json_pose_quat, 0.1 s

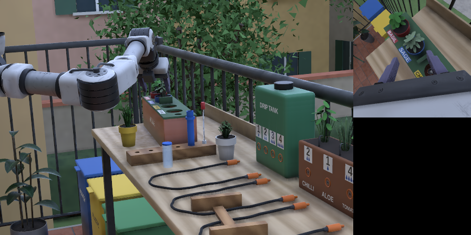R 752 203 161, 29 59 -75, 89 -45 -1, 66. Base. Camera 341 -1628 467, 24 95 -21, 96 -26 -5
{"arm": {"position": [0.752, 0.203, 0.161], "rotation": [0.189, -0.798, -0.488, -0.298], "gripper": 0.066}, "base": [0.000, 0.000, 0.000]}

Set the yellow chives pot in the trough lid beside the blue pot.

{"arm": {"position": [0.711, 0.171, 0.176], "rotation": [0.169, -0.824, -0.455, -0.293], "gripper": 0.074}}
